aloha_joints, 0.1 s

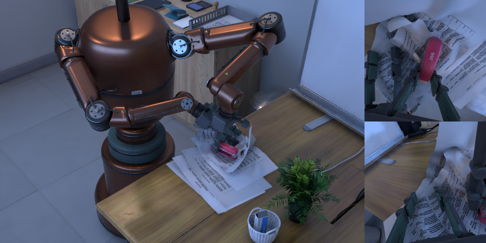R joints 76 -11 -73 84 -147 48 38, 298 476 26, 13 81 -57, 98 -20 -6, 50. L joints 35 108 -39 136 106 -68 -83, 391 407 48, -13 -14 -98, 82 -57 -2, 28. Torso joints 264. Camera 1918 377 1296, -80 -6 -59, -6 100 -2
[0.613, 1.886, -0.672, 2.373, 1.845, -1.193, -1.456, 0.20, 1.323, -0.199, -1.273, 1.461, -2.569, 0.843, 0.655, 0.36, 0.264]

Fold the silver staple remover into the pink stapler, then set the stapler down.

[0.614, 1.886, -0.672, 2.374, 1.846, -1.194, -1.456, 0.00, 1.324, -0.200, -1.272, 1.459, -2.565, 0.843, 0.653, 0.36, 0.264]
